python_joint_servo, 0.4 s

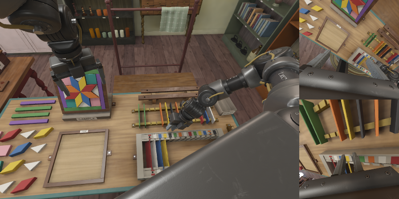R joints 62 59 -116 110 -22 -16 -34, 388 -283 78, 15 37 -92, -35 -85 -40, 22. L joints 133 -11 -138 93 -32 39 -164, 530 26 430, 0 0 -100, 0 -100 0, 110. Torso joints 911. Camera 135 -5 804, 53 -29 -80, -46 -89 2
right.servo_j([1.084, 1.036, -2.022, 1.915, -0.379, -0.280, -0.601])
right.gripper.move(0.022)
left.servo_j([2.326, -0.186, -2.405, 1.624, -0.564, 0.689, -2.867])
left.gripper.move(0.110)
torso.move(0.911)

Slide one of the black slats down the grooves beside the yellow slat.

right.servo_j([1.277, 0.852, -2.075, 1.647, -0.735, -0.193, -0.445])
left.servo_j([2.327, -0.189, -2.402, 1.624, -0.566, 0.689, -2.863])
